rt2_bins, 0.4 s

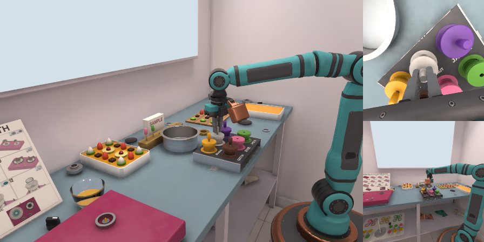R 464 352 107, 0 0 -100, -26 -97 0, 14. Base. Camera -202 1181 524, 69 -64 -33, -68 -73 -2

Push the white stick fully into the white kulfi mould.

0 128 128 132 128 128 128 181 128 128 128
